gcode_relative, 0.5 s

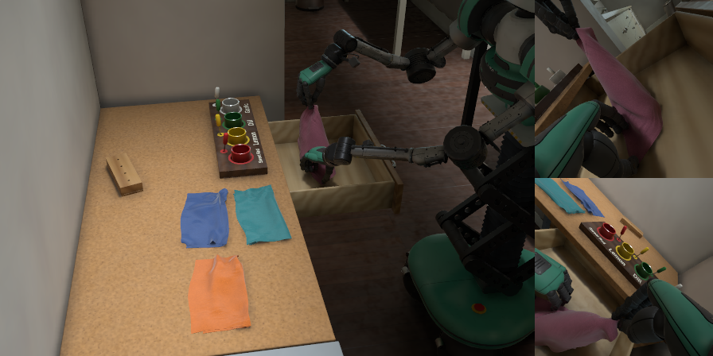R 592 -232 874, 9 0 -100, 97 24 9, 0, tips 13 44 123, 26 48 125, 3 49 125, -13 47 121, -28 49 110. L 585 -92 699, 9 -21 -97, -33 92 -23, 44, tips 15 -18 124, 21 -77 126, 4 -77 125, -12 -78 121, -28 -79 109. Base. Camera 949 1468 1763, -11 -82 -56, -99 14 -1

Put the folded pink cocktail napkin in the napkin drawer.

T2 G91 G1 X0.2 Y7.4 Z-0.6 A0.0 B0.0 C0.0 S49.7
T2 M100 (thumb) -0.2 1.0 0.3
